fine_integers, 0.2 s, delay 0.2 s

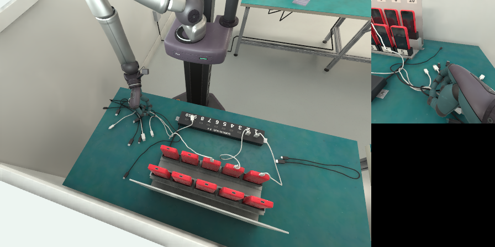R 389 -123 35, 13 55 -82, 99 -10 8, 0, tips 18 39 107, 19 51 108, 7 45 63, -10 43 56, -22 42 51. Base. Camera 736 211 754, -42 -18 -89, -29 96 -6
38880,-12280,3500,-19959,-18442,-6993,0,1767,3852,10696,1917,5073,10829,657,4484,6276,-1005,4322,5586,-2180,4152,5099,0,0,0

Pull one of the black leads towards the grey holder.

38863,-11824,3833,-19409,-18083,-7498,0,1860,4880,10108,2086,4087,10189,652,4408,6331,-1045,4287,5572,-2141,4150,5101,2,1,-1
